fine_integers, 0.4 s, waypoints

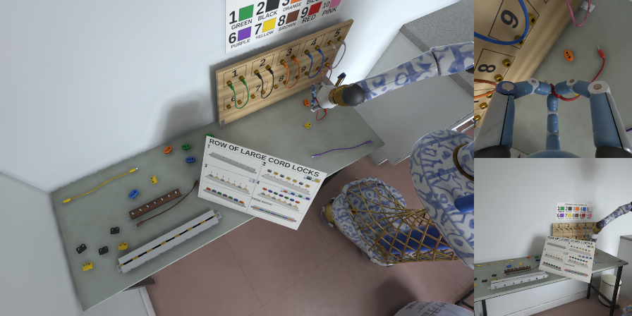R 512 441 163, 59 0 -81, -77 -30 -56, 9, tips 0 -12 132, 11 5 133, -11 6 132. Base. Camera -21 986 1016, 38 -16 -91, -29 -96 4
51244,44085,16317,-21573,15865,-7002,885,0,-1248,13246,1111,543,13258,-1115,551,13224,0,0,0

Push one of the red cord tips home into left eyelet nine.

59393,44098,14573,-21475,14772,-9842,0,0,-1048,13146,10,347,12558,-15,251,12524,5,1,0
